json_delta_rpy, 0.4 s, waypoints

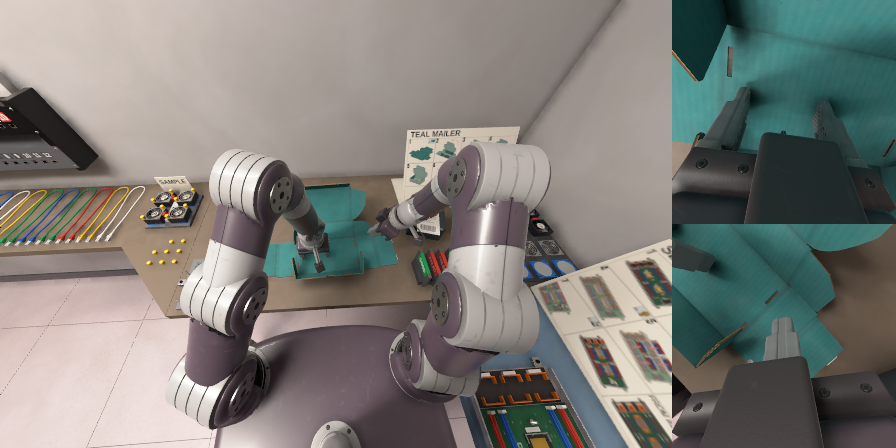R 440 -167 940, 29 41 -87, 83 -55 2, 0. L 417 31 867, 20 0 -98, 2 -100 0, 70. Base. Head -5 52. Camera 15 -7 1544, 61 -5 -79, -9 -100 0

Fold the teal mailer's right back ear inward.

{"right": {"position": {"x": 78.8, "y": -16.8, "z": -20.0}, "rotation": {"roll": 2.2, "pitch": -9.8, "yaw": -0.2}}, "left": {"position": {"x": 0.0, "y": 0.1, "z": -6.1}, "rotation": {"roll": -0.1, "pitch": 0.2, "yaw": 0.0}}, "base": {"forward": -0.2, "left": -0.2, "turn_left": 0.0}}
